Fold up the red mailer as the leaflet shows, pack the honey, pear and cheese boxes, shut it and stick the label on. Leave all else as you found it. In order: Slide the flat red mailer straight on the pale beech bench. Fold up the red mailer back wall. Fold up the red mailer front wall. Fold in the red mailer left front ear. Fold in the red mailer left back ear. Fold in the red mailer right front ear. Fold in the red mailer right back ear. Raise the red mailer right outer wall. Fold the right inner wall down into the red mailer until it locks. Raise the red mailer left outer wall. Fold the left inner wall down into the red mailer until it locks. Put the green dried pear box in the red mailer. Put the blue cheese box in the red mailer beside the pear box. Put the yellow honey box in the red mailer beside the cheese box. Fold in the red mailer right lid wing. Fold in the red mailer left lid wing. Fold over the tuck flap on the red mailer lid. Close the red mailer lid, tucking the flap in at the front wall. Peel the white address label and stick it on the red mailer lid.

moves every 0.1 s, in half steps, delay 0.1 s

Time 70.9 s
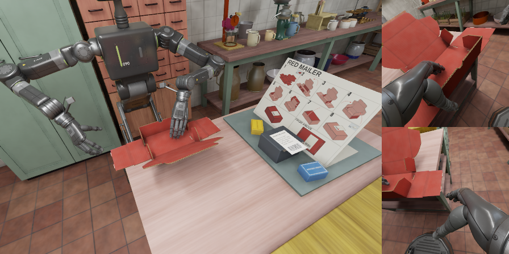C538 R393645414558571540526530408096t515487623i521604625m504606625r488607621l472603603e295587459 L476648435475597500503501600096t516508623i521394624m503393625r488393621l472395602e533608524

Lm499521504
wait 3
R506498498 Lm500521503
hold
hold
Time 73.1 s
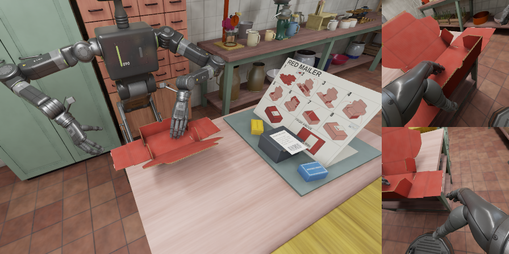C538 R394645414558571540526531408096t515487623i521604625m504606625r488607621l472603603e295587459 L476648435475597500503501600096t515508623i521394624m504393625r488393621l472395602e533608524

hold
Lt501500500
hold
hold
hold
Lt499500500
hold
Lm499520504
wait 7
Lm500521503
hold
hold
Re502510502
Re500522508
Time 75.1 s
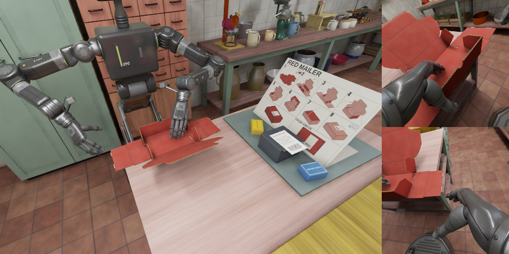C538 R394645414558570540526531408096t515487623i521604625m504606625r488607621l472603603e295587459 L476648435475597500503501600096t516508623i521394624m504394625r488393621l472395602e533608524

Re499536514
Re503550518
Re507560522
Re511570525
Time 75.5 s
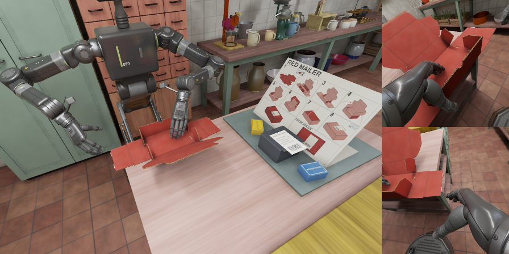C538 R394645414558571540526531409096t515487623i521604625m504606625r488607621l472603603e296593462 L476648435475597500503501600096t516508623i521394624m504394625r488393621l472395602e533608524

Re516578527
Re524584527 Lm498520503
Re532584528 Lm498520504
Re539582526
